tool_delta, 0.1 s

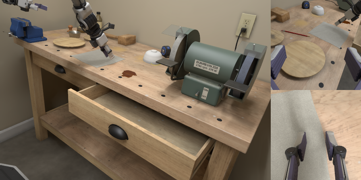R -101 387 1117, 46 83 31, 64 -6 -76, 34. L -527 229 1369, 97 19 -17, -15 -11 -98, 96. Camera 1313, 5 46 89, 99 -10 0

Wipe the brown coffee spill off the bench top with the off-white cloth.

R504488511504499506500 L500500500
